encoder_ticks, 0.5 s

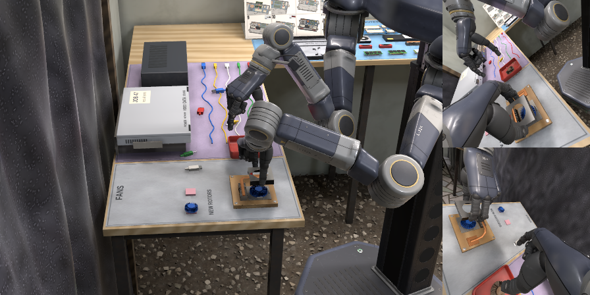R joints -51 47 43 121 -29 -113 -27, 443 -108 128, 0 0 -100, 98 20 0, 54, tips 15 0 124, 15 94 125, 6 44 74, -10 40 66, -21 39 59. L joints 27 69 -62 73 96 -95 -67, 486 69 82, 0 0 -100, 35 94 0, 51, tips 15 -14 124, 23 -80 125, 6 -80 125, -10 -43 56, -22 -42 51. Torso joints 503. Base. Camera 1071 1138 896, -35 -78 -52, -91 41 0
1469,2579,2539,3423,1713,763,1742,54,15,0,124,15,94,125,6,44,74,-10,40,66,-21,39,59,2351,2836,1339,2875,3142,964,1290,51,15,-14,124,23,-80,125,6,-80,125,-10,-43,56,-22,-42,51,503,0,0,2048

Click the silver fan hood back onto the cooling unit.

1474,2581,2537,3425,1711,759,1738,54,15,0,124,15,94,125,6,44,74,-10,40,65,-21,39,60,2340,2792,1321,2874,3107,1000,1275,36,19,-60,108,21,-56,121,5,-56,118,-11,-43,56,-22,-42,51,503,0,0,2048
